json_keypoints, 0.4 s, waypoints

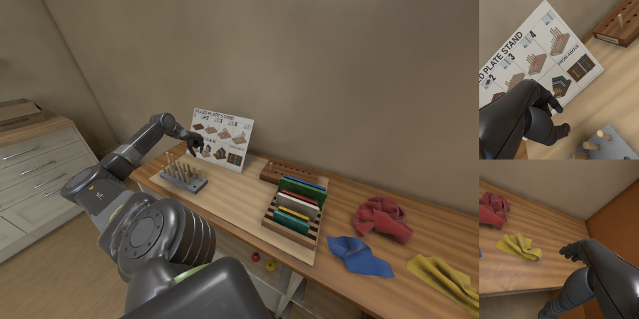R 501 -190 313, 0 0 -100, 100 0 0, 96, tips 15 -12 123, 21 106 124, 4 106 125, -13 107 122, -28 104 102. L 189 744 178, 4 1 -100, -94 -34 -4, 10, tips 15 -29 125, 15 -65 126, 7 -43 74, -10 -40 66, -21 -39 60. Base. Head 60 36. Camera 43 78 612, 40 70 -59, 86 -51 -2
{"right": {"points": [501.1, -189.6, 432.9, 442.9, -189.6, 313.0, 558.9, -189.6, 312.8], "thumb": [14.9, -12.0, 123.1], "index": [21.1, 105.6, 124.2], "middle": [3.9, 106.3, 125.3], "ring": [-12.5, 106.7, 121.6], "little": [-28.1, 104.4, 102.2]}, "left": {"points": [183.8, 742.7, 298.0, 174.5, 739.0, 177.5, 202.7, 749.4, 178.8], "thumb": [14.8, -28.8, 124.7], "index": [15.1, -64.7, 125.7], "middle": [6.6, -43.0, 73.6], "ring": [-9.7, -40.3, 65.9], "little": [-21.4, -38.7, 59.9]}, "base": [0.0, 0.0, 0.000], "head": [1.041, 0.625]}

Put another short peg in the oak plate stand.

{"right": {"points": [501.0, -189.6, 433.1, 442.7, -189.6, 313.3, 558.7, -189.6, 312.9]}, "left": {"points": [32.8, 823.2, 304.9, 25.4, 818.6, 184.2, 52.4, 833.9, 186.0], "thumb": [15.5, -29.0, 124.7], "index": [14.9, -64.6, 125.6], "middle": [6.5, -43.5, 72.9], "ring": [-9.7, -40.4, 65.9], "little": [-21.4, -38.7, 59.8]}, "base": [-0.1, 0.2, 0.000]}
